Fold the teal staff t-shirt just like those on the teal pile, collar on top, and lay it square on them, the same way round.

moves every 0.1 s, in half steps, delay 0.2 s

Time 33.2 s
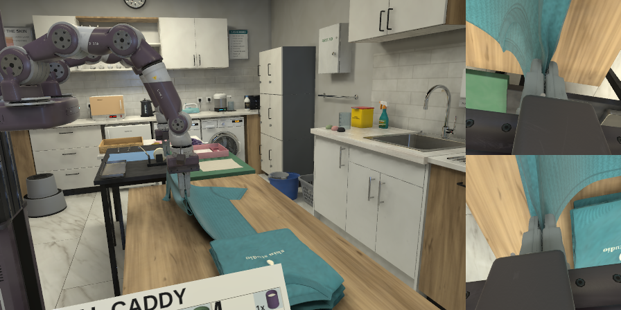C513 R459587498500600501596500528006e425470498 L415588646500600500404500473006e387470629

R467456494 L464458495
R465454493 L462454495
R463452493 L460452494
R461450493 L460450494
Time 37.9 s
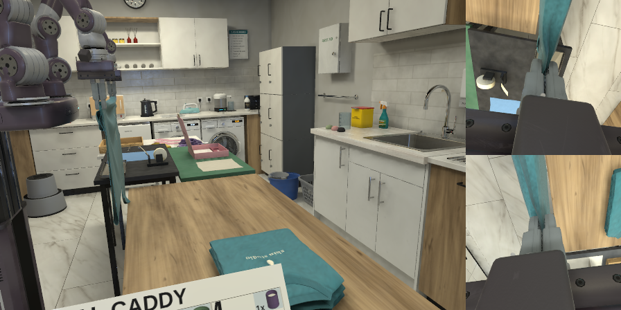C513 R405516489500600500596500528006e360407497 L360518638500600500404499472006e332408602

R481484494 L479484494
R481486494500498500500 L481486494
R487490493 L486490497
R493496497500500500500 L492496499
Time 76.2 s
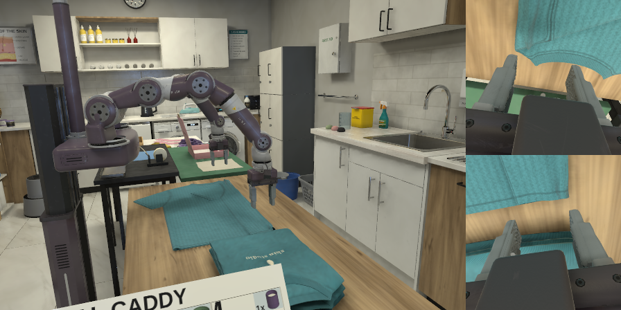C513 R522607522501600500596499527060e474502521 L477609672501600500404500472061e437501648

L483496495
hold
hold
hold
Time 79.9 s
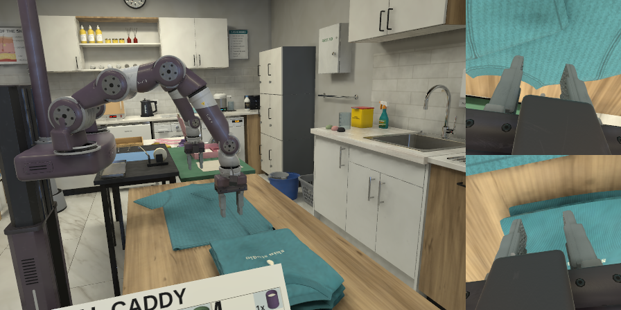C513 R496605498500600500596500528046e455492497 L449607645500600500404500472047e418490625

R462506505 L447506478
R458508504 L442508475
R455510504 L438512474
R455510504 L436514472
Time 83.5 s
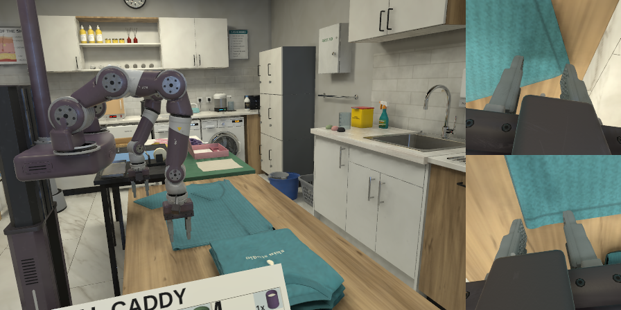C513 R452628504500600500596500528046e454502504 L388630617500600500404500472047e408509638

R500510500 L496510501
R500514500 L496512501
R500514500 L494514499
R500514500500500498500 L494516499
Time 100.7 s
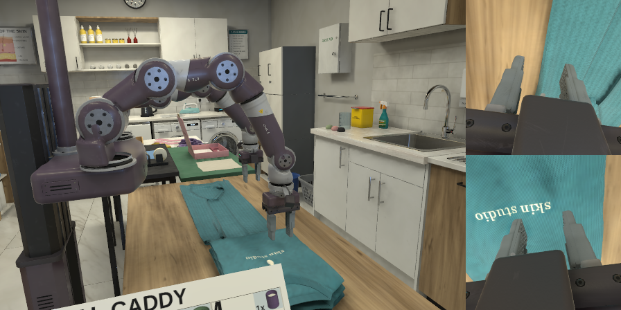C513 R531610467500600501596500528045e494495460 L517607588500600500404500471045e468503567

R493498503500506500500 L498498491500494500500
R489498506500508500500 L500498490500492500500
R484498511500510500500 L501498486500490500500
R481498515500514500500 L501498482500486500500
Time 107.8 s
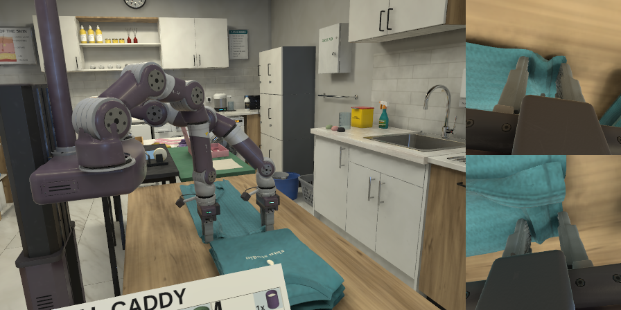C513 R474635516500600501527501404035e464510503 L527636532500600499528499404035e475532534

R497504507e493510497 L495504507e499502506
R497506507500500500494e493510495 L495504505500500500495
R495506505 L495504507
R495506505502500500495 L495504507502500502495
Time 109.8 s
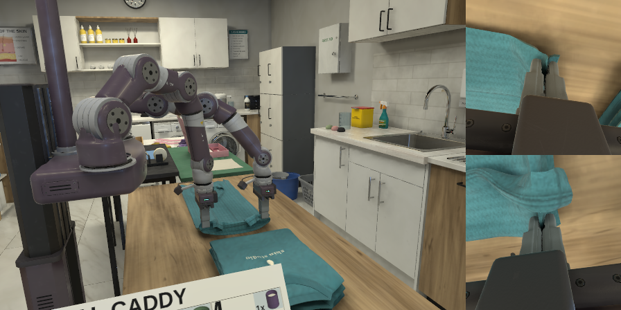C513 R472625523500600500527501404006e459502503 L524626539501600500527500404007e476518537

R492452519 L492450521
R494450521 L492450521
R492452523 L494452521
R491454525 L491454525
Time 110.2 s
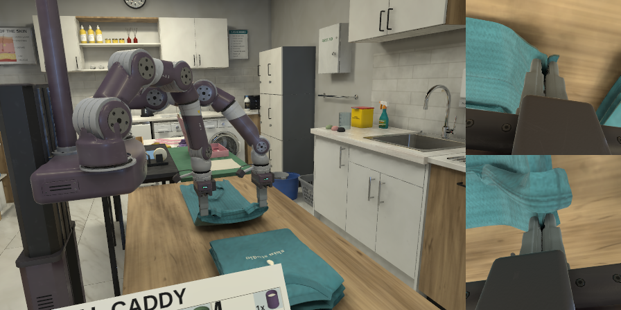C513 R471615527500600500527500404006e456494503 L523616543501600500527500404007e475508540

R490456531 L490454529
R488458530 L490456531
R490460531 L488458530
R490462531 L488460530
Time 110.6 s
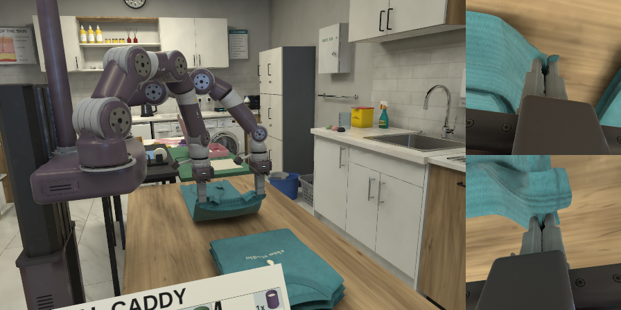C513 R469604533500600500527500404006e452488502 L522606549501600500527500404007e472499543

R490464529 L490464531
R490468529 L490468529
R490472531 L488472528
R490476529 L491476527
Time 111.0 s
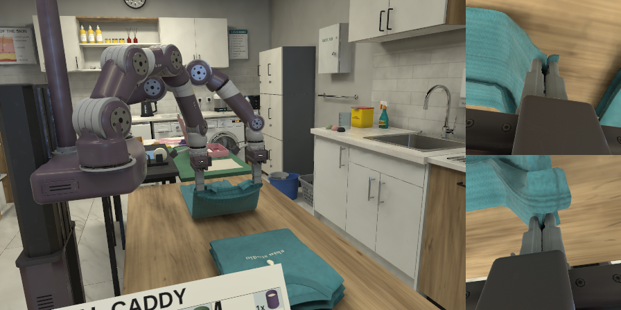C513 R467596540500600500527500404006e449484503 L520597556501600500527500404007e469492547

R489480524 L491478525
R490482520 L492480521
R493484517 L493482517
R496490509 L494490509
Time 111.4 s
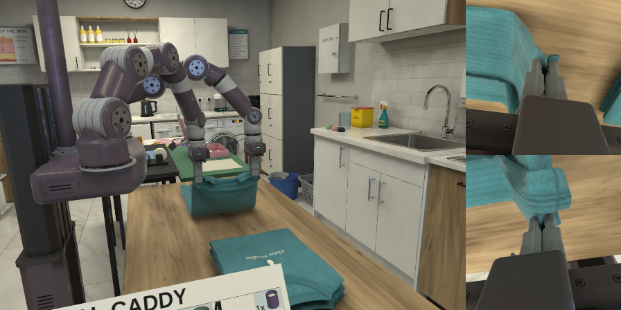C513 R465591547500600500527500404006e447482504 L518592562500600500527500404007e467488551

L498496502
L498498498502500500500
R499498496500498500500
hold
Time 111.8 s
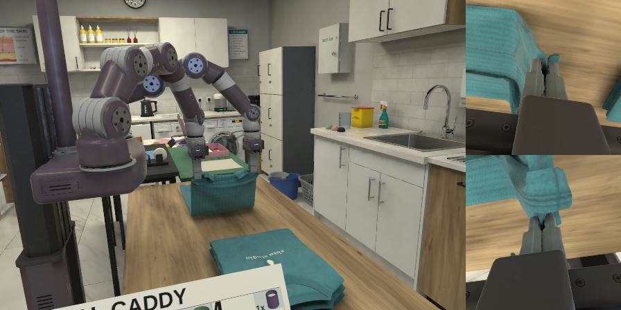C513 R465589550500600500527500404006e446482505 L517590565500600500527500404007e466486552

hold
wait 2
L501498496
hold
hold
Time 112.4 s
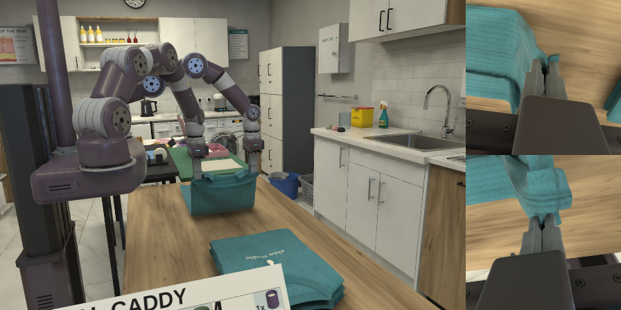C513 R465589550500600500528500404006e446482505 L517590565500600500527500404007e466486552

hold
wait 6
B500504500
B500512500
B500522500
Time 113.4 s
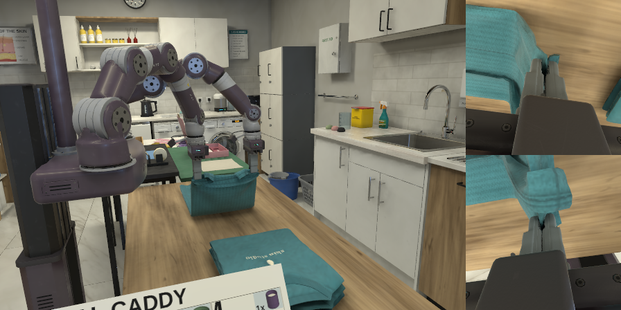C513 R465589550500600500528500404006e446482505 L517590565500600500527500404007e466486552

B500532500
B500541500
B500549500
B501554500
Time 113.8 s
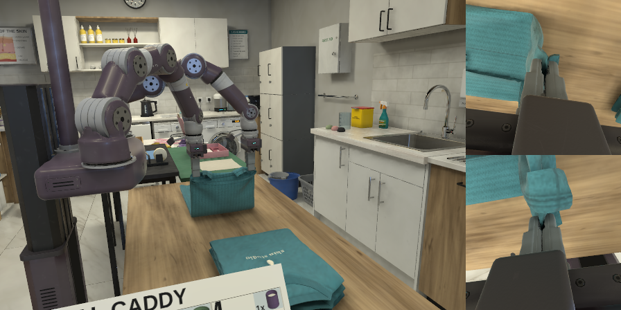C513 R462589560500600500528500404006e443482513 L514590575500600501527501404007e464486561

B501559500
L500498500 B500561500
B500564500
B500563500
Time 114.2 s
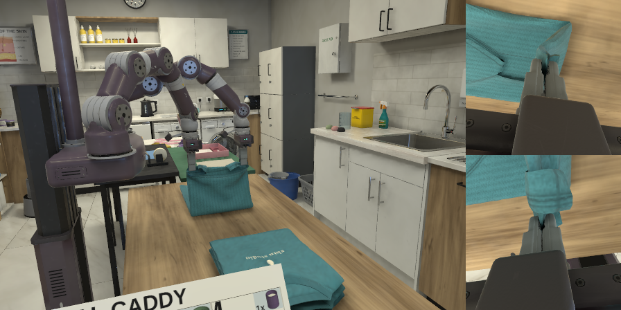C513 R455589584500600500528500404006e437482536 L507590599500600501527501404007e458486583

B500562500
B501557500
B501553501
B500546501
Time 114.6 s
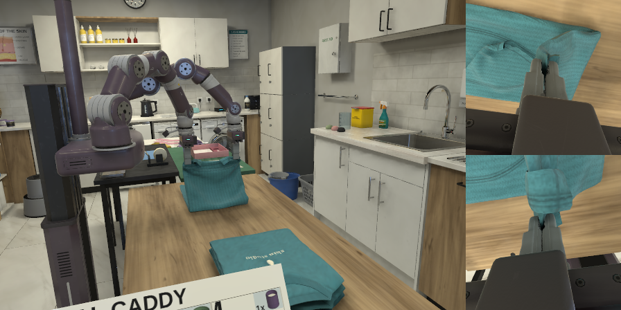C513 R447589611500600500528500404006e429482563 L500590626500600500527500404007e450486610

B500539500
B500530500
B500520500
B500510500
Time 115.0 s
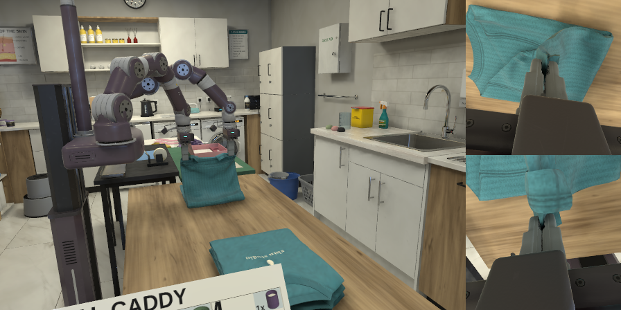C513 R442589630500600500528500404006e424482583 L494590645500600500527500404007e444486630

hold
hold
hold
hold
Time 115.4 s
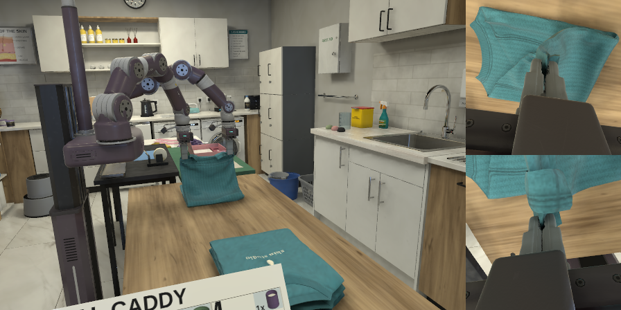C513 R441589633500600500528500404006e422482588 L494590648500600500527500404007e443486635

hold
hold
hold
hold
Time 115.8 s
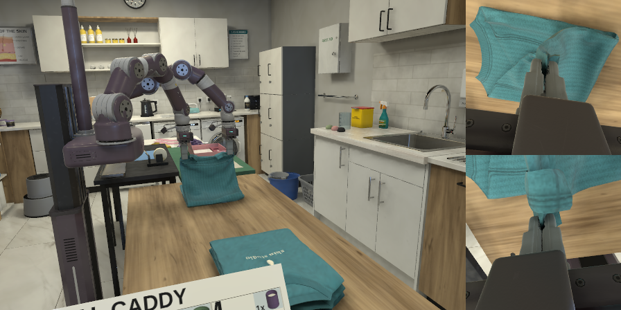C513 R441589633500600500528500404006e422482588 L493590648500600500527500404007e443486635

hold
hold
hold
hold
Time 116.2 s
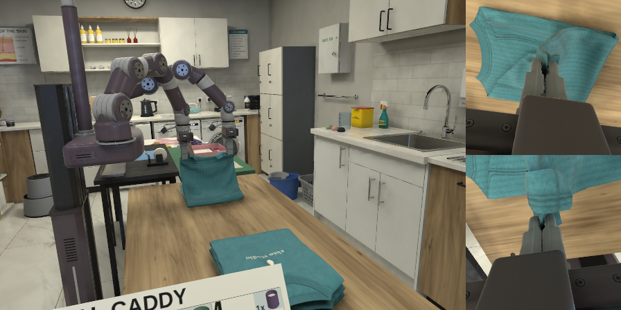C513 R441589633500600500528500404006e422482588 L494590648500600500527500404007e443486635

R495506503 L495506503
R492514511500502500500 L494512509
R493520515 L493516513
R495520515 L493520515
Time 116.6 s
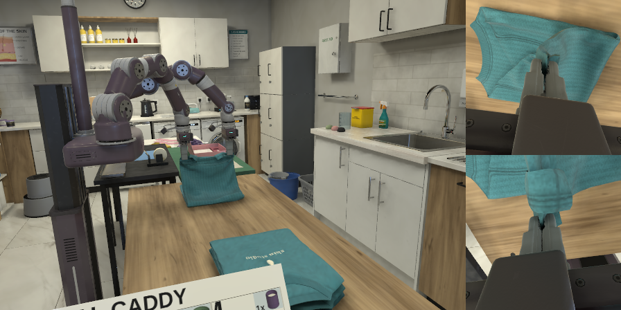C513 R441590634500600500528500404006e422483589 L493591649500600500527500404007e443487636

R493522515502500498500 L493522517
R493524517 L495524517
R492526519 L493526517
R492528521 L492526521
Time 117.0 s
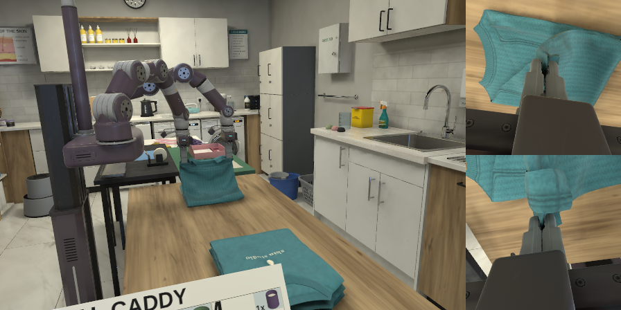C513 R439595638500600500527500404006e422488592 L492596653500600500527500404007e443490638

R492530521 L492530523
R492532523 L492532523
R490534522 L492532523
R498498498500500500500 L498498498500500500500
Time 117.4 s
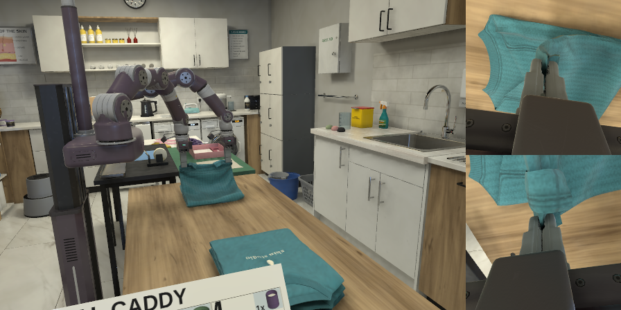C513 R438602643500600500527500404006e421495596 L490604658500600500527500404007e444495642

hold
hold
hold
hold
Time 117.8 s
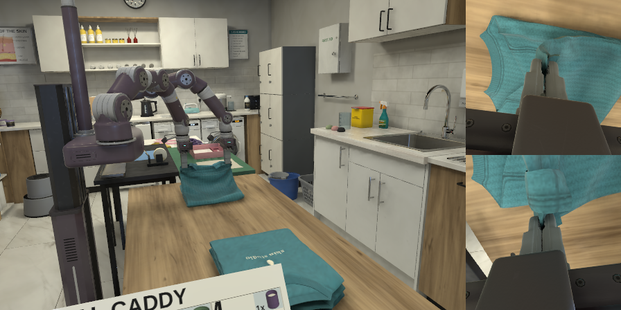C513 R439602644500600500527500404006e421497597 L490605659500600500528500404007e444497643

hold
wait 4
R498500500506500501500 L501498496493500497500
R495504503511498504500 L503500494485500495500
R495504503515498505500 L503500494481500494500
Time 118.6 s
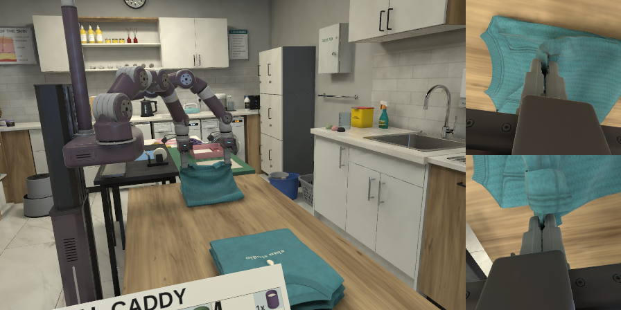C513 R439602644500600501527501404006e421497597 L490605659500600499528499404007e444497643

R497502504517500505500 L501500494481500494500
R497502504517500505500 L499502496481500494500
R497504506516500503500 L498504498483500495500
R497508507512500502500 L498506502487500495500
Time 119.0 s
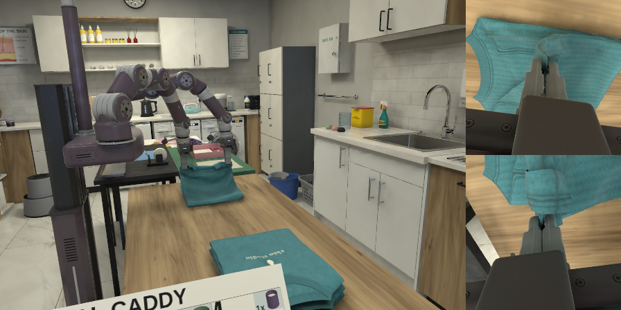C513 R438604646496599512527513405006e423496595 L491605658504599485527484405007e443498647

R496512509510500502500 L497512506491500496500
R496518511 L496518509494500497495
R495522515 L495522515
R493528517 L493528517
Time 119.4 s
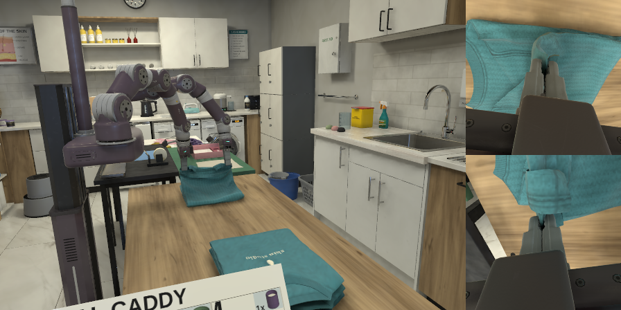C513 R437607648494598520527521406006e424497594 L490608659507597476527475407006e442502652

R493534517 L492532519
R492534519500500500500 L492534521
R490536519498500500500 L492536521
R492534519498500498500 L493534517
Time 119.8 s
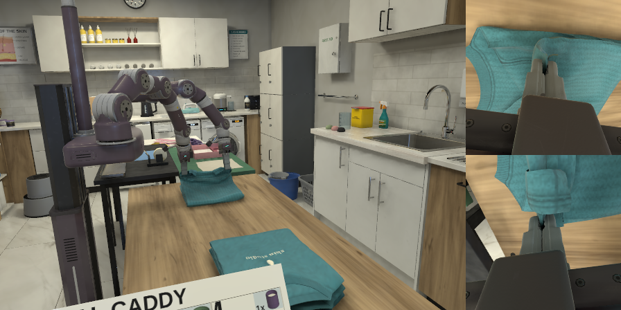C513 R436613652494598520527520406006e423504597 L489615664507597475527474407005e442508655

R493532515496500497500 L493530517
R493530513496500499500 L493528515
R493526513498500500500 L493528513
R494522511498500498500 L496524511
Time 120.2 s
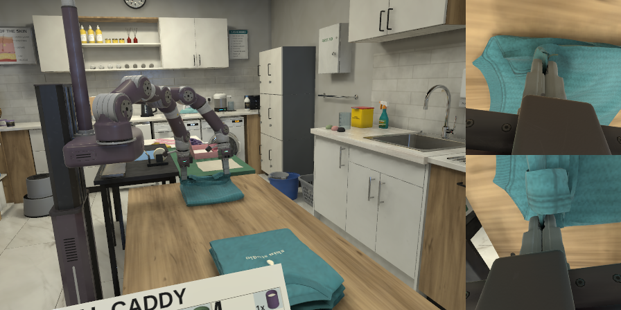C513 R435621656495599516527517405006e422514600 L488623668507597475527474407005e442516658

R497520507498500498500 L496518509
R497514506498500500500 L497512506
R497508504 L498508502
R498502500 L498502500
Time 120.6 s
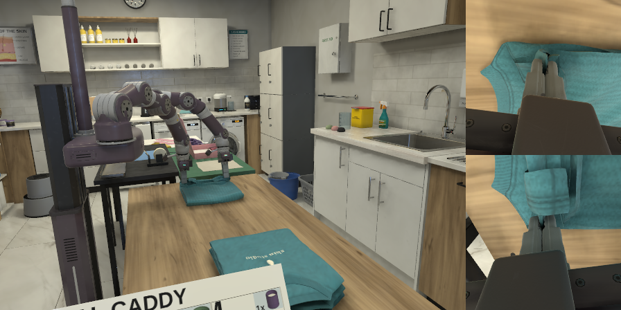C513 R434627659496599514527514405006e421522602 L487628671507597475527474407005e441522660

hold
hold
hold
hold
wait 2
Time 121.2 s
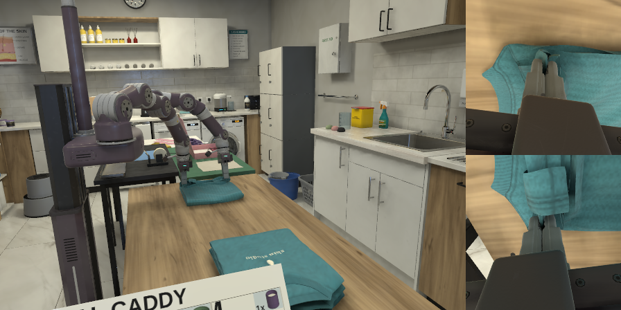C513 R434628659496599513527514405006e420524602 L487629672507597476527474407005e440524660

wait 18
R498496498504500501524 L498498498506500503525
R499496496508500501539 L498496498511502504540
R497496493513500505500 L499498496515502505500
R500496492517500505500 L499502494519500506500
R501498492517500505500 L498506498519498506500
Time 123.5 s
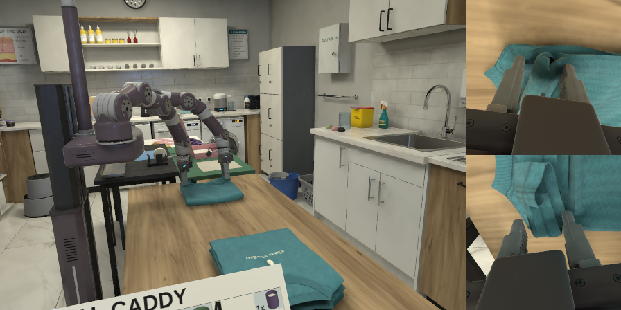C513 R434627659495598517527518405045e421523602 L487629672505598481526480406045e441523659

R501502496518500503500 L496510501517500505500
R499504504514500503500 L494510509517500505500
R498504512510500502500 L493508515514500503500
R492502519 L492504521508500501500
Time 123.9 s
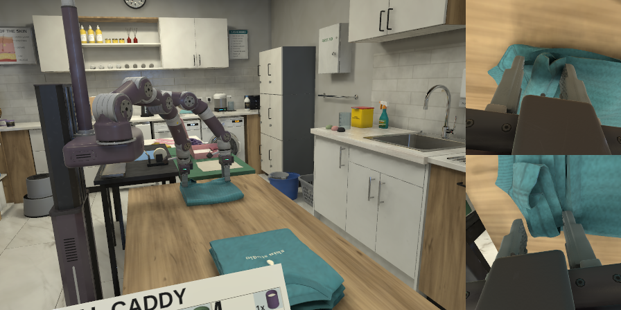C513 R434628659491595530526531409045e423521599 L487631672501600495527495404045e444522654

R489498524 L488502528
R488498530 L487498534
R489498535 L489498539
R489498535502500500500 L487498536
